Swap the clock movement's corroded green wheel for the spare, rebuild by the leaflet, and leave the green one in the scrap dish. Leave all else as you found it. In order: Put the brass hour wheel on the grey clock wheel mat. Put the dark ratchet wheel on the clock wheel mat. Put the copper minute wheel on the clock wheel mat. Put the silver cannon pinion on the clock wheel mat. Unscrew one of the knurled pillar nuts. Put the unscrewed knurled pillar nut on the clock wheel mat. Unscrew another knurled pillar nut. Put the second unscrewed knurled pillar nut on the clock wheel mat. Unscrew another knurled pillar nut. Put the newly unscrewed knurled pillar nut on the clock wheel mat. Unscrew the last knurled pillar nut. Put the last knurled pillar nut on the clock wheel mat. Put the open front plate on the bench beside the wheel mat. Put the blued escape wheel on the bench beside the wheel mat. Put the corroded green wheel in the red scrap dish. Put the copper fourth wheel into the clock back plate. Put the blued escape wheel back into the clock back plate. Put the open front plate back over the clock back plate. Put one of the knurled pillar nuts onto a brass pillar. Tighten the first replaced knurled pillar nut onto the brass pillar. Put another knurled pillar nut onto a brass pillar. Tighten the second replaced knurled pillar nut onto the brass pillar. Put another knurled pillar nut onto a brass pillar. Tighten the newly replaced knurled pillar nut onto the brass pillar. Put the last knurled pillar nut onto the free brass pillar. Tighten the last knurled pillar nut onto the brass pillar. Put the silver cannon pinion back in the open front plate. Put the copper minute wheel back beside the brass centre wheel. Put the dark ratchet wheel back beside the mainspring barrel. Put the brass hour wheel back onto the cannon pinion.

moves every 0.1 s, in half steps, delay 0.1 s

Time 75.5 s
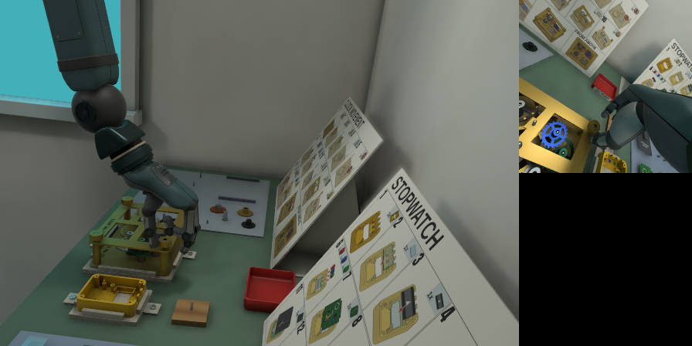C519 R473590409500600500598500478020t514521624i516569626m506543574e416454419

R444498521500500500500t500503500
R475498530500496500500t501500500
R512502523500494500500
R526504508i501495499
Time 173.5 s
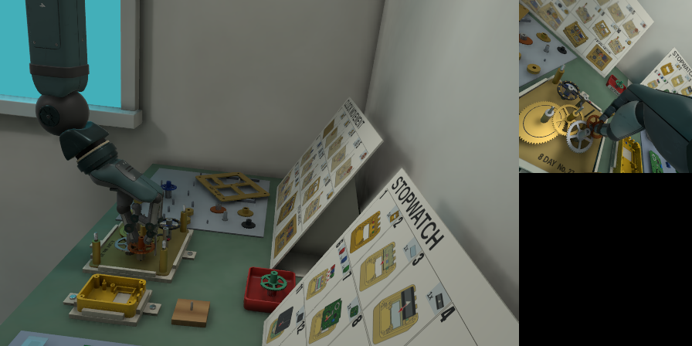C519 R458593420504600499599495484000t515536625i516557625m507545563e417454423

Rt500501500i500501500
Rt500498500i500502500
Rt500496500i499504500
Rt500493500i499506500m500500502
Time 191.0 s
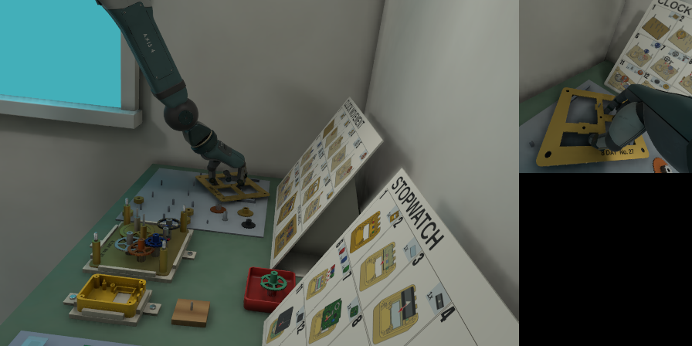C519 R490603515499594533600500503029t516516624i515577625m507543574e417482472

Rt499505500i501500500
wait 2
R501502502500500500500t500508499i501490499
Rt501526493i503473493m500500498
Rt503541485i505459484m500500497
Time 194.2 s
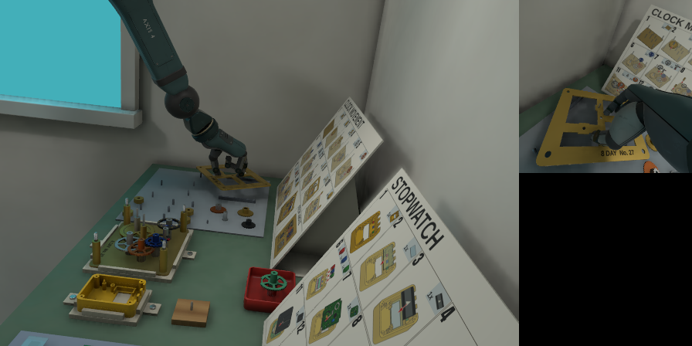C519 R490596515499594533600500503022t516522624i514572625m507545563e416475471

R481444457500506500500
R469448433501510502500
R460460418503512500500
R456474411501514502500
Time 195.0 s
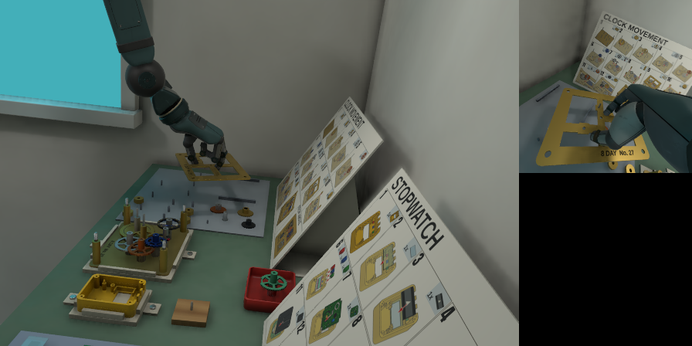C519 R477581486504594535599501487022t516522624i514572625m507545563e413452458

R455500404500518500500
R455500404501520502500
R455500404501520502500
R454500402500522500500
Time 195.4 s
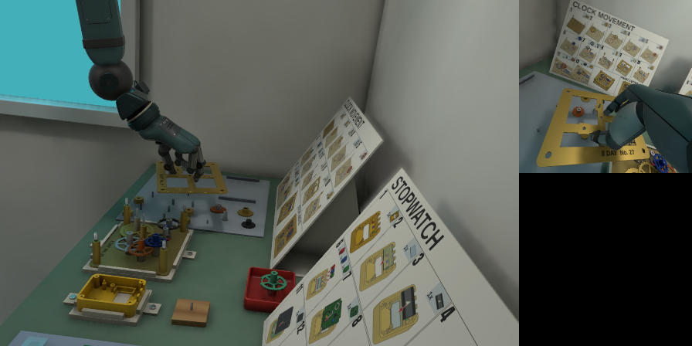C519 R467581465509593535596501473021t515522624i514572625m507545563e413447448

R454500402500522500500
R455500404501524502500
R458504412501522502500
R464510423500520500500
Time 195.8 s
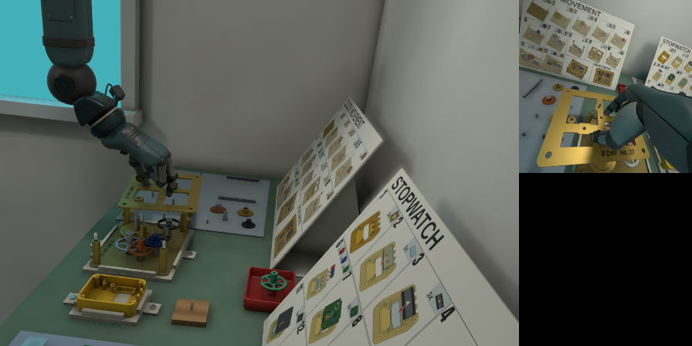C519 R458581445514593534590502457021t515522624i514572625m507545563e413445436

R478518449500514500500
R490524475
R496516491
hold
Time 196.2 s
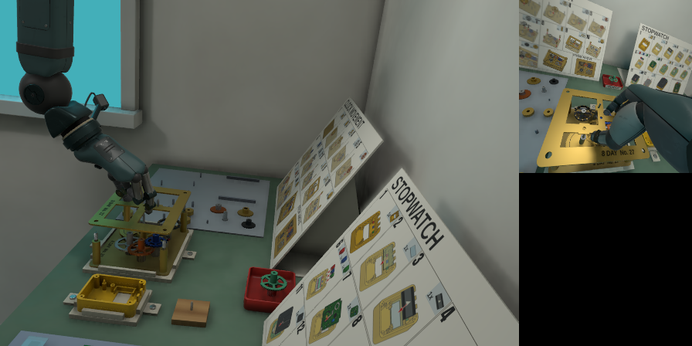C519 R453585434517593533585502448021t515522624i514572625m507545563e415449429

hold
hold
hold
R502498499
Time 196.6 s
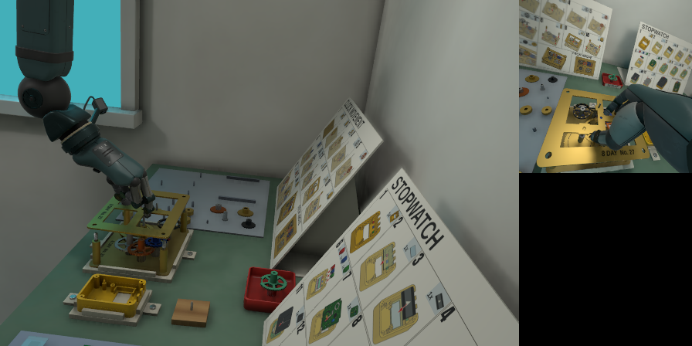C519 R453586433517593532585502448021t515522624i514572625m507545563e415449429

R502500499
R502504499499500498500
R502504499
R500504500
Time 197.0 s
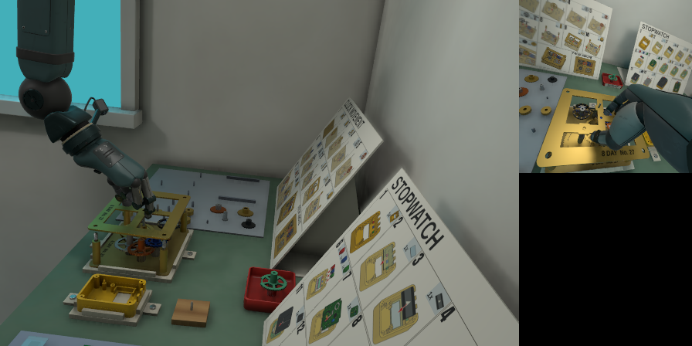C519 R453586433517593532585502448021t515522624i514572625m507545563e415450428

hold
R500502500
R500504500
hold
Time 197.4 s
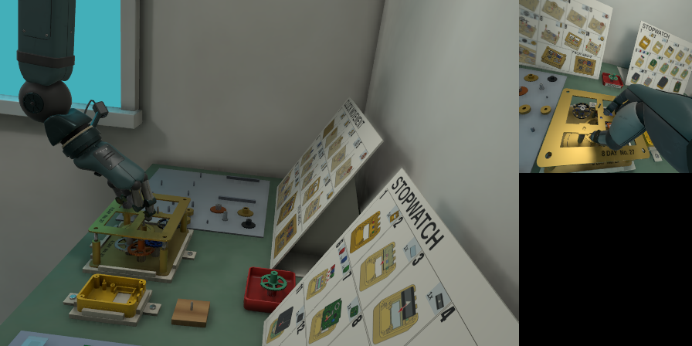C519 R453587433518593532586501448021t515522624i514572625m507545563e416451428

R500502500
R500502500
R500502500
R500502500
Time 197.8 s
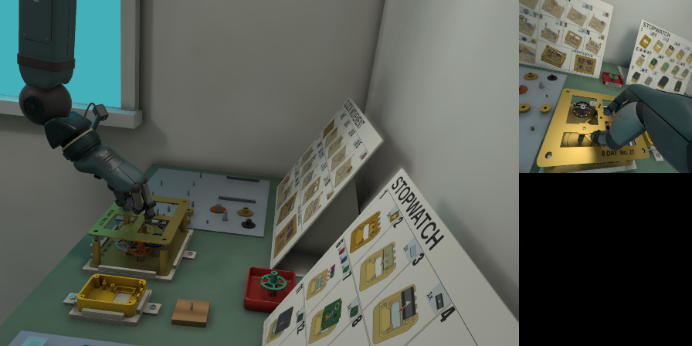C519 R453589433518593532586501448021t515522624i514572625m507545563e417452428

R499502498
R499502498
R498506501
R498508501
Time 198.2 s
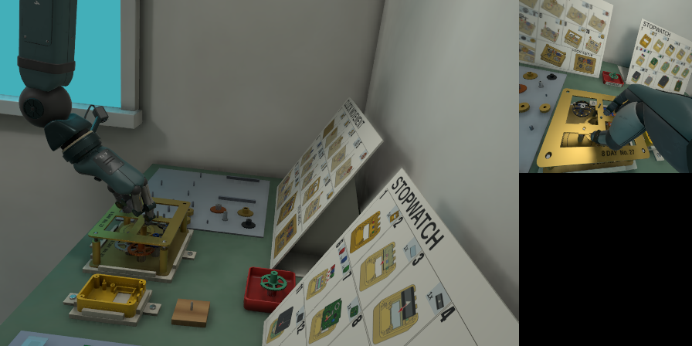C519 R453589433518593532585501448021t515522624i514572625m507545563e417453428

R500508500
R500508500
R500508500
R502506499
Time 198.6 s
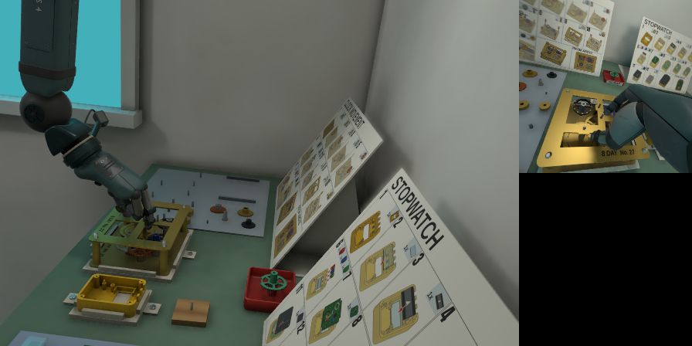C519 R453592433518593532586501448021t515522624i514572625m507545563e418455428

R500504500
hold
hold
R498500501500500500500
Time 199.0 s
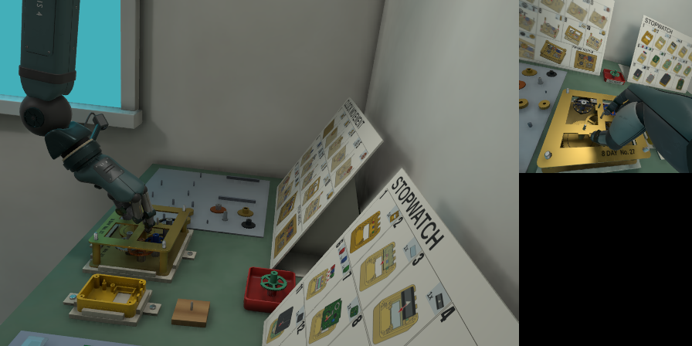C519 R453593433518593532586501448022t515522624i514572625m507545563e418457428

hold
R499500498
R500500500
hold
hold
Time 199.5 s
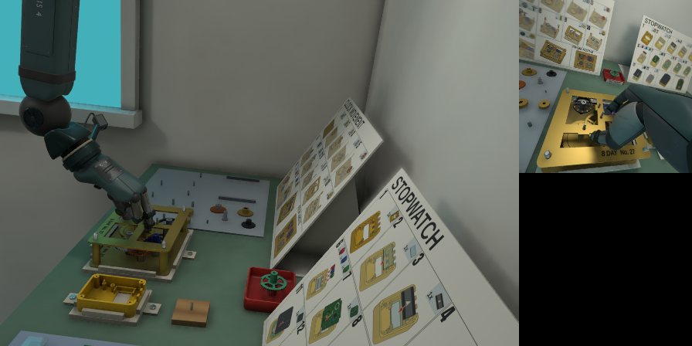C519 R453593433518593532586501448021t515522624i514572625m507545563e418457428

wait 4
Rt502531490i505469490
Rt500508499i501492499
Rt500499500i500502500
Rt500497500i500503500
Rt500493499i500506500m500500501
Rt500491499i501508500m500499505
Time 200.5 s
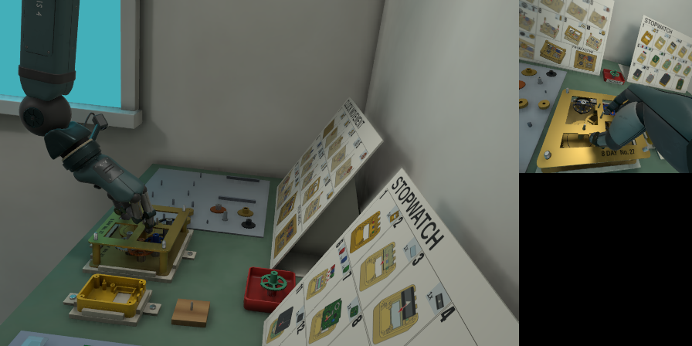C519 R453593433518593532585501448027t515519624i514576625m507545563e418457428

Ri501508500m500498507
Rt500497500i501502500m500498508
Ri500497500m500500506
Rt499499501i500496500m500500504
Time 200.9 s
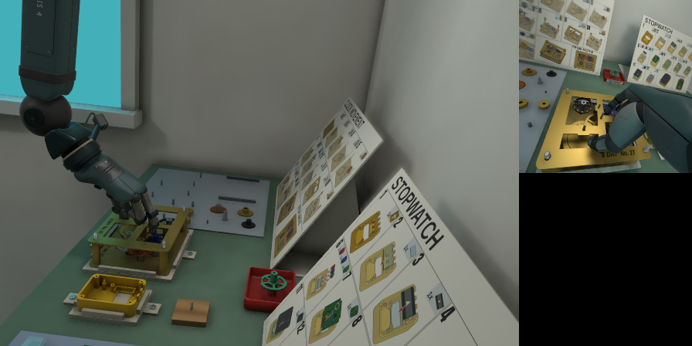C519 R453593433518593532585501448034t516513624i515583625m507543571e418457428

hold
Rt499499501m500500502
hold
R500498500t499500500
R500486500
R501470502500498500500t499500500
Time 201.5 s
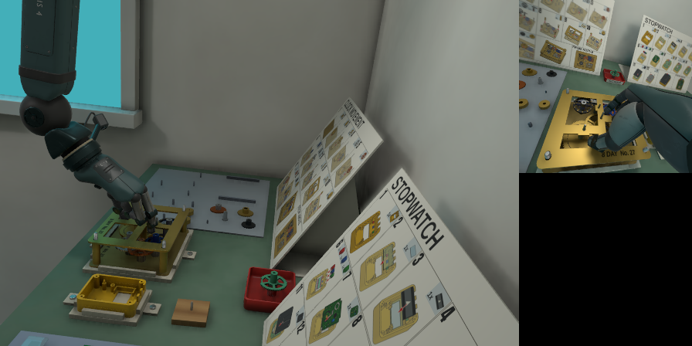C519 R453593433518593532585501448033t515514625i515579625m507543574e418456428

R504458509498494501500
R511456522494488502500t500508500i500495500
R521464536490478503500t500511500
R528474549485470503500t500505500i500495500
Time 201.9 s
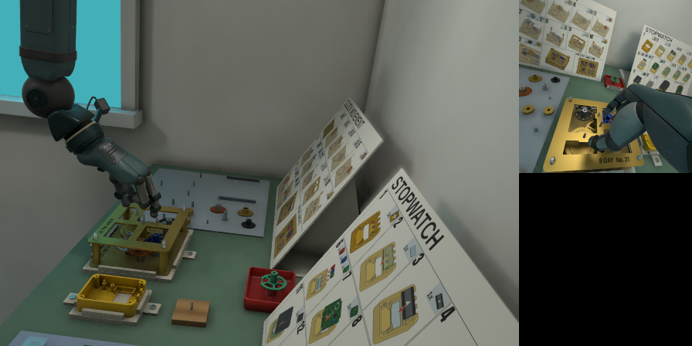C519 R454585435516594531588501452031t515515625i515578625m507544574e415448430

R531484554485468503500t500505500i500495500
R533492555485468503500i500495500
R531496557485468503500t501503499i501497500m500500499
R529498558485468503500i500499500m499500500
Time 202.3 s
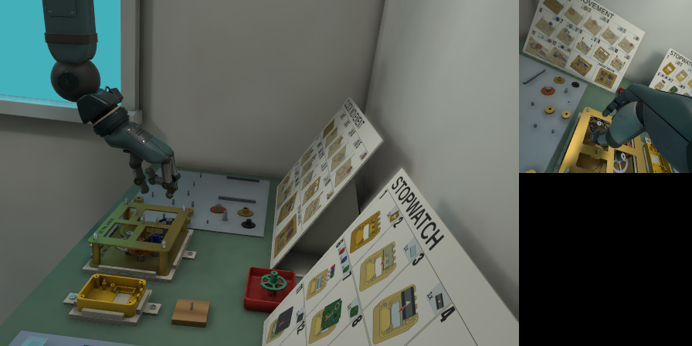C519 R460581445508597522597499474020t515523625i515572625m507544574e412444437

R529500558484468502500i500498500
R531500557484468502500
R531504557486470501500i500499500
R528512556486470501500
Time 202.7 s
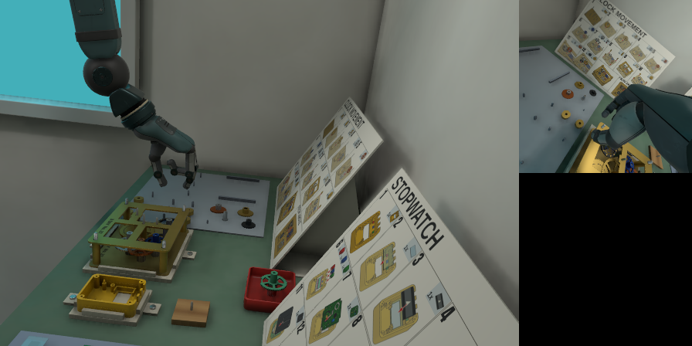C519 R467581457501599511600499499017t516525624i515570625m506543574e412445445

R525528551486472501500t500500501
R522540544490476500500
R513548528494486499500
R504544512
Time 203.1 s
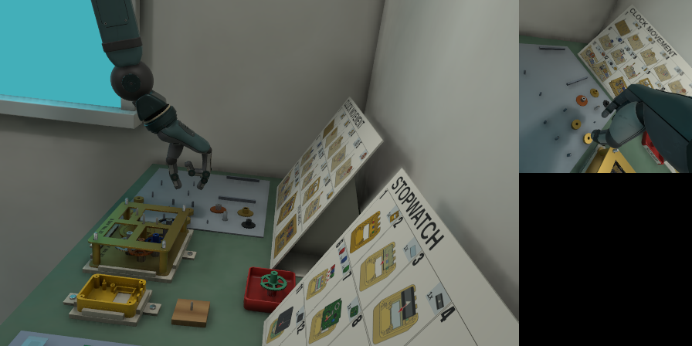C519 R472587467500600501598500520017t515525625i515570625m506543574e415452451

R501532504
R500520500
R498510501500500500500
hold
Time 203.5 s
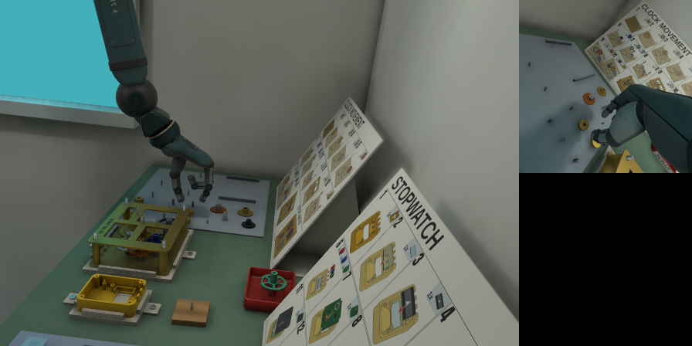C519 R473594469500600500598500522017t516525625i515570625m506543574e418458452

hold
hold
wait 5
R496508508500498500500
R494516516500496500500
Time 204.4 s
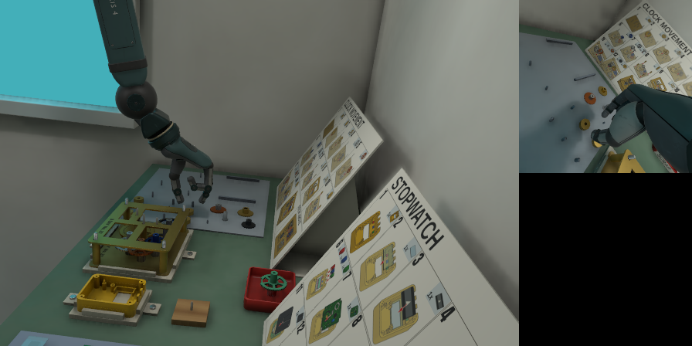C519 R473594469500600500598500522017t516525625i515570625m506543574e418459453

R494524519500496500500
R494530516500496500500
R497530510
R498526504
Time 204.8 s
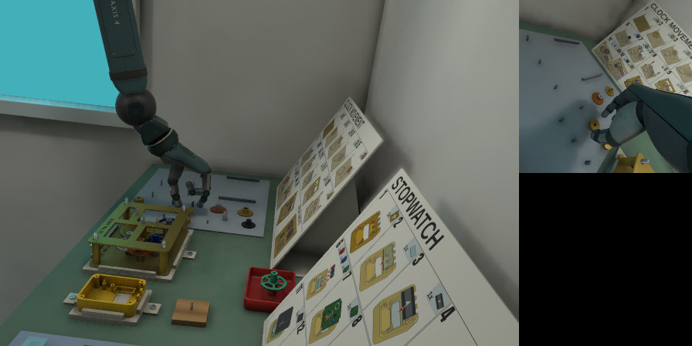C519 R472599472500600500597500524017t516525625i515570625m506543574e419463455

R498514501
hold
R500500500
Rt500506500i500495500
hold
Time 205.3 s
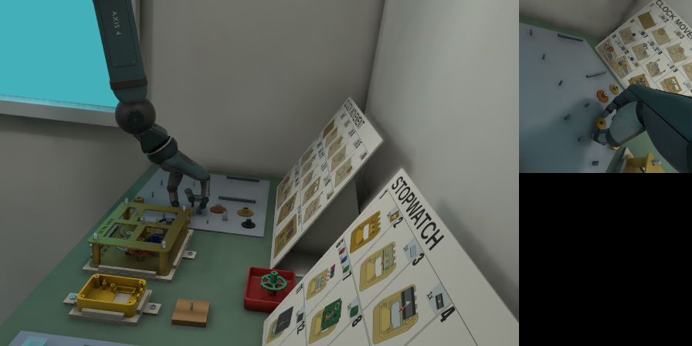C519 R471603473500600500597500525017t516525625i515570625m506543574e419466456

Rt500506500i500495500
Rt500506500i500494500
Rt499506500i500494500
Rt500503499i500498499
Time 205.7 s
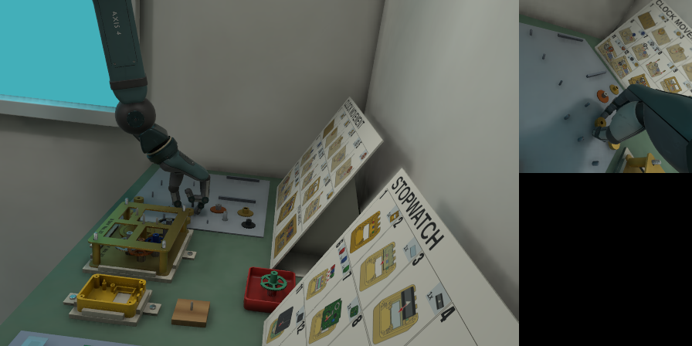C519 R471603473500600500597500525009t516530625i515565626m506543574e419466456

Rt500507498i501494498m500500499
Rt501510496i501492497m501500497
hold
Ri501491497m500500497
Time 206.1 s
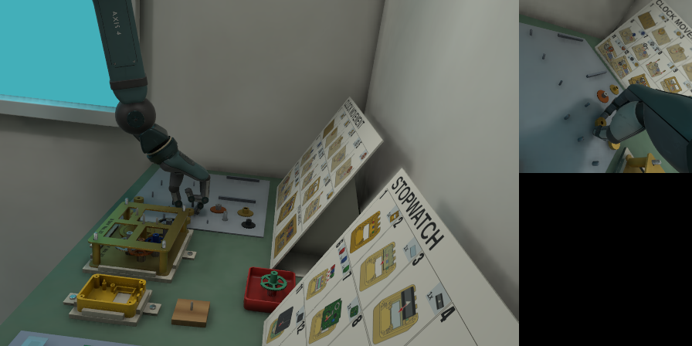C519 R471603473500600500597500525007t516532625i515564625m506544573e419466456

Rt500506499i501493499m500500497
Rm500500497
R500492500m500500497
R500482500t500507498m500500497
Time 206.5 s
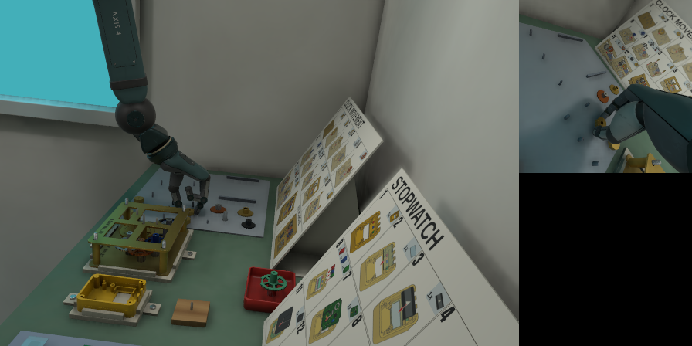C519 R471603473500600500597500525008t515531625i515564626m507544569e419466456

R500480500
R500488500t500506498i500495498
Rt500505499
Rm500500501
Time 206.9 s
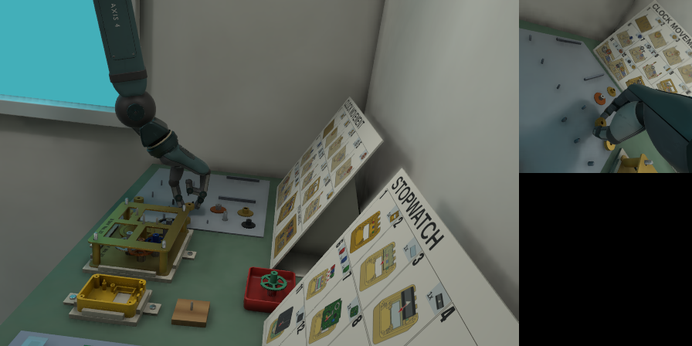C519 R471600473500600500597500525008t515531624i515564626m507544567e419463455

hold
hold
R500494500
R500484500
